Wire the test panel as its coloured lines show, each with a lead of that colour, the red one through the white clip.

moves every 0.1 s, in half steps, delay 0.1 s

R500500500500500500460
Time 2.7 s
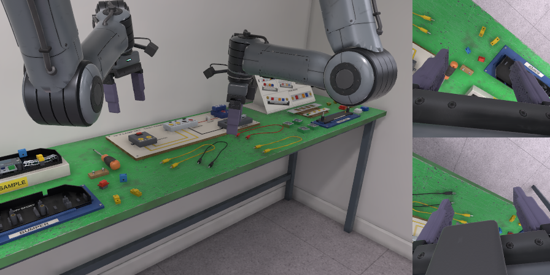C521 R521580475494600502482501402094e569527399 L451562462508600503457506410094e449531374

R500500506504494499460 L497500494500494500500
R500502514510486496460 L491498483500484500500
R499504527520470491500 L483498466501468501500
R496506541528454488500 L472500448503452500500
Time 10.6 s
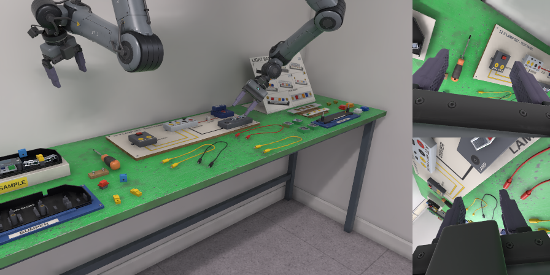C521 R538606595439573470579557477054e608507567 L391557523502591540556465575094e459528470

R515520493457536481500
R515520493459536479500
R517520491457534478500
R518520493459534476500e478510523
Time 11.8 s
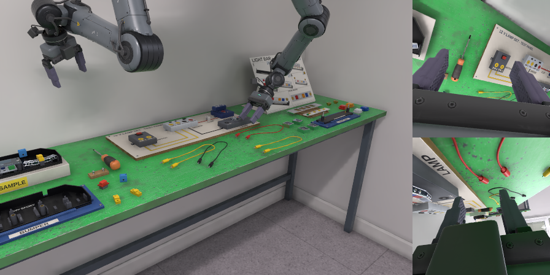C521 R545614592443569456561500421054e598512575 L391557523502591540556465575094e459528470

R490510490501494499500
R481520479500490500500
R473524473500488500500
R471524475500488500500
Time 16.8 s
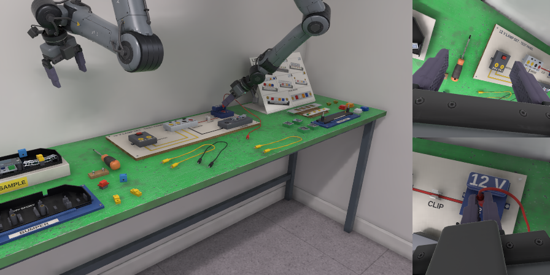C521 R524611643438572531545500589011e600510576 L391557523503591540556465575094e459528470

hold
hold
R499508501
R500516503
R499516501
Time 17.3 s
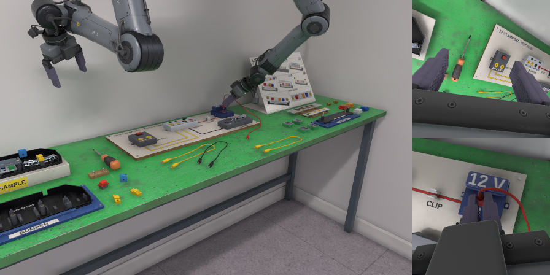C521 R524612643438572531545500589011e599511576 L391557523503591540556465575094e459528470

R500512500
R500508497
R501508496
R504506499
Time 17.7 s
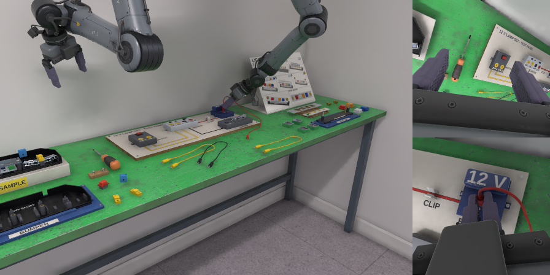C521 R524615643438572531545500589011e597512576 L391557523502591540556465575094e459528470

R506504500
R506506503
R504506504
R501506501
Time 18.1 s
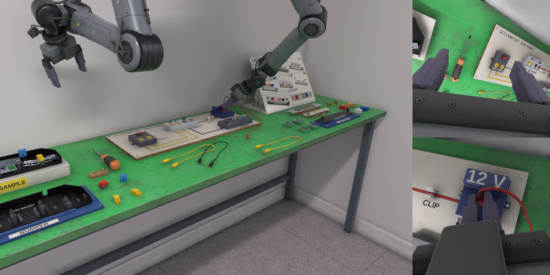C521 R524615643437571531544500590011e597512576 L391557523502591540556465575094e459528470

R500506500
R500506497
R501506493
R503508494
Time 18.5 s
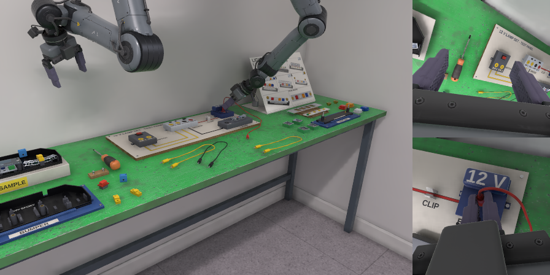C521 R524615643438572531545500589011e597513576 L391557523503591540556465575094e459528470

R504510499
R504512499
R506514497
R507518496
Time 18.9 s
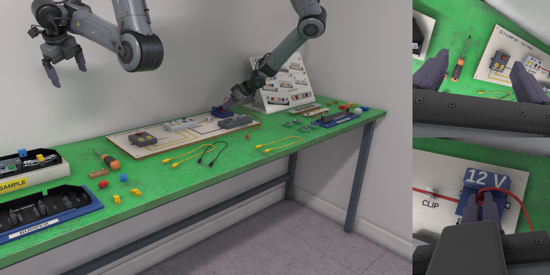C521 R524616643437571531544500590011e597513576 L391557523502591540556465575094e459528470

R510522496
R510522496
R510522496
hold
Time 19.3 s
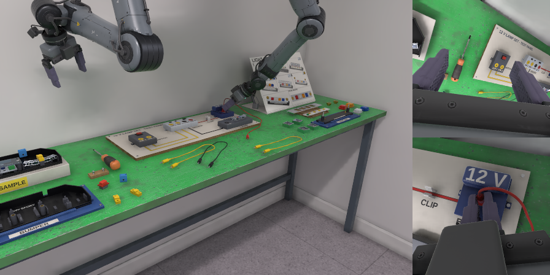C521 R524617643436570531544501590011e596514576 L391557523502591540556465575094e459528470

hold
R508516497
R504508499
R503502500
R500498500
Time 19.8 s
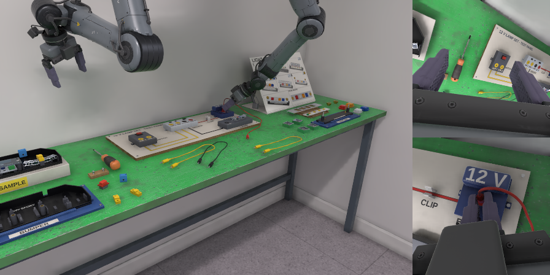C521 R524617643436571531544500590011e596513576 L391557523502591540556465575094e459528470

hold
hold
R501498501500500500511
Re503494506
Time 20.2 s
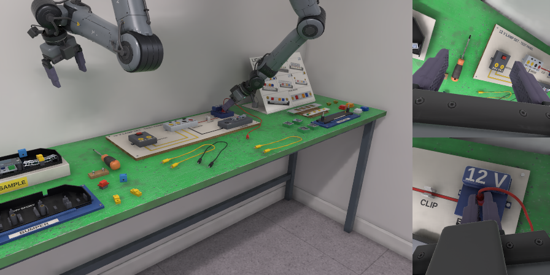C521 R524617643438572531545500589011e596513576 L391557523502591540556465575094e459528470

hold
hold
R503496497
R518482490
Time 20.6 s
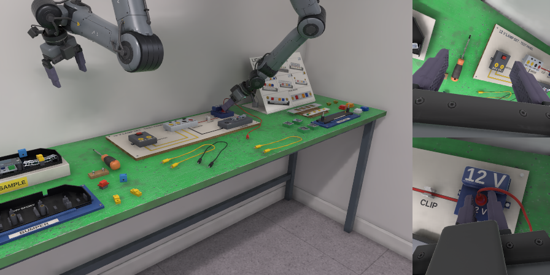C521 R524616643438572531545500589022e596513577 L391557523503591540556465575094e459528470

R537464483
R548446468490502504500
R545432457479504510500
R531434452463508515500
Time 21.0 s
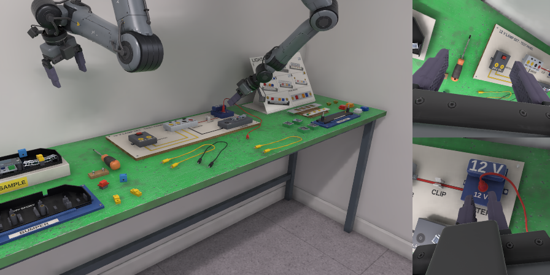C521 R533605637436572527546508588022e609502573 L391557523503591540556465575094e459528470

R514444449449510515500
R504458448444510512500
R506472448442512508532
R509484448442512502500
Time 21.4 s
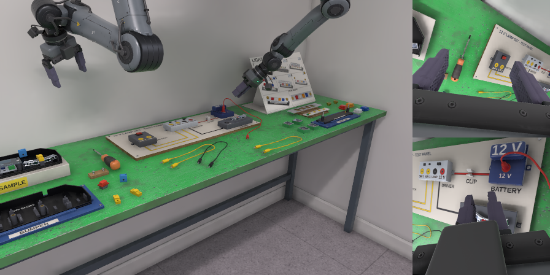C521 R535595625431572503551545573022e615494575 L391557523503591540556465575094e459528470

R509490448442510499500
R508496449442510494500
R508502449443510487500
R509506450446510481500
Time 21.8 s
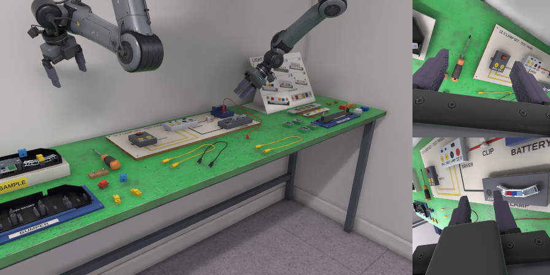C521 R537594614434571478559568542052e612495579 L391557523502591540556465575094e459528470

R511508449447510477500
R512508450450510471500
R512510450453510468500
R514516449457510464500e468514530
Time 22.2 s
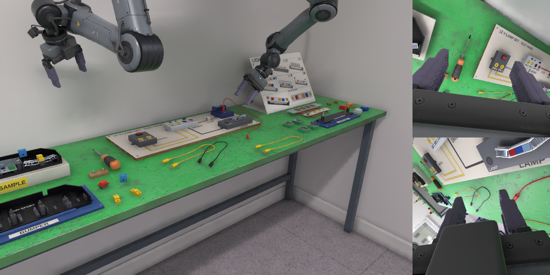C521 R540595604444571458574566514054e607498583 L391557523502591540556465575094e459528470

R514520449458510460500e465504539
R515524453463510455500e462504541
R516532455468508452500e455508540
R516544455474508449500e447514537
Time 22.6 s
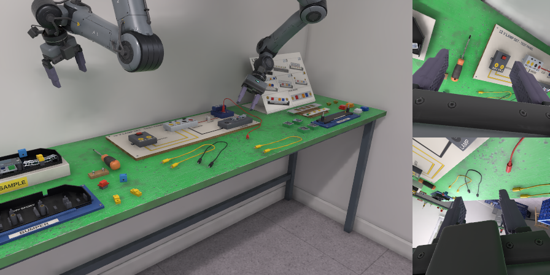C521 R543601592465570438593536488054e597501592 L391557523502591540556465575094e459528470

R515554456477508449500e437520533
R512556464484508456500e438522529
R510550473491506466500e447520520
R508528486496502482500e468512510
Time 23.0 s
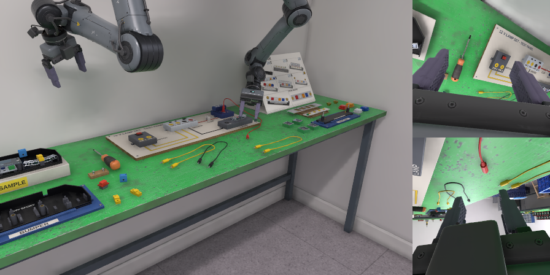C521 R546613584484570430598502480054e584505599 L391557523502592540556465575094e459528470

hold
hold
R500500500
R499502499
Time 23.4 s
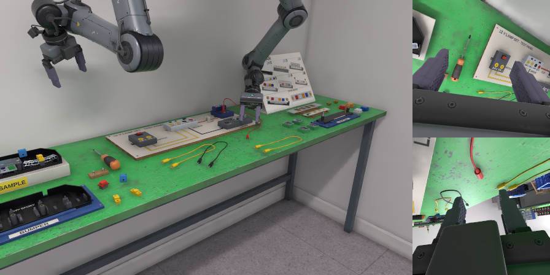C521 R546614583486569430598500480054e583506599 L391557523503591540556465575094e459528470

hold
R499508496500498500481
R498524487500492500500
R497536480500488500500
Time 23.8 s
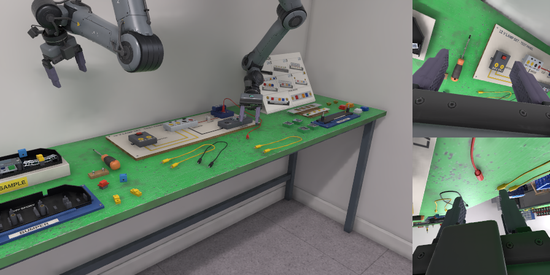C521 R546616582488569429598500482054e580508599 L391557523503591540556465575094e459528470

R494540477500488500500
R498538482500492500500
R498534487501496499500
R498526493
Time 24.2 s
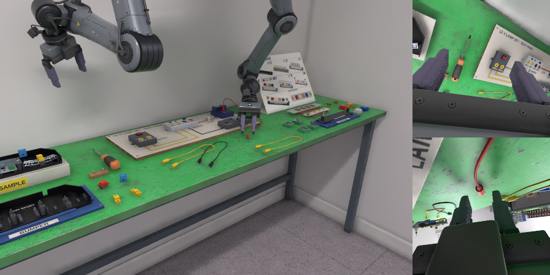C521 R545624578492569428599500488035e574512598 L391557523502592540556465575094e459528470

R500516497
R501508501500500500465
R501504501
hold
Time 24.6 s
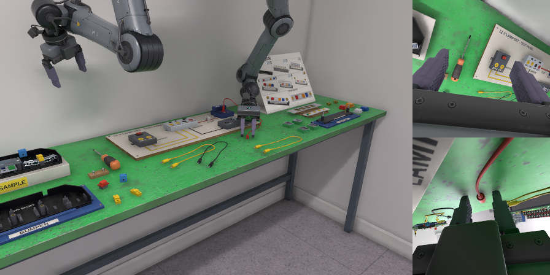C521 R545626577492569428599500489035e569514597 L391557523503591540556465575094e459528470

hold
hold
hold
hold
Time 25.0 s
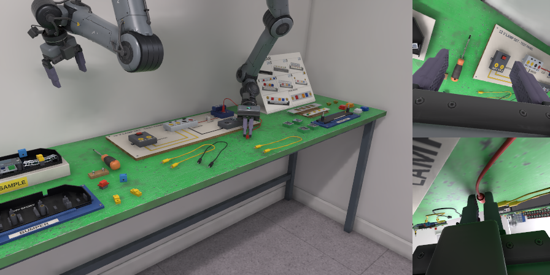C521 R545626578492569428599500489011e569514597 L391557523503591540556465575094e459528470

hold
R499488499501500504500
R492460500503500511500
R479432507505502524500
